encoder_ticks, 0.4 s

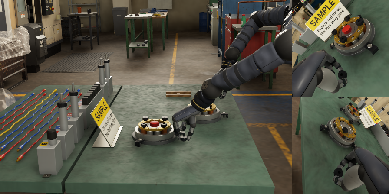R joints 80 57 -119 119 54 -25 15, 402 -144 903, 1 0 -100, 44 90 0, 9, tips 14 28 124, 15 61 125, 7 44 67, -10 40 59, -21 40 54. L joints 48 84 -83 104 42 -27 51, 463 449 898, 0 1 -100, -100 -1 0, 8, tips 15 -30 124, 15 -63 125, 7 -44 67, -10 -40 59, -21 -40 53. Torso joints 798. Base. Camera 148 1788 1435, 31 -91 -27, -95 -32 -3
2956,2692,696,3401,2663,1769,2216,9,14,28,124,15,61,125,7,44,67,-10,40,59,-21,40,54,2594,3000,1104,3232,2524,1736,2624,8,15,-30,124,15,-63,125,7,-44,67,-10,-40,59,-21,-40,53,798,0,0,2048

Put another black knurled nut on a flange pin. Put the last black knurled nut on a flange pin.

3097,2529,666,3308,3075,1760,1878,0,20,50,117,19,40,117,7,44,64,-10,41,57,-21,41,51,2616,2997,1148,3397,2467,1567,2725,0,18,-52,116,19,-42,117,7,-45,63,-11,-41,57,-21,-41,51,798,0,0,2048
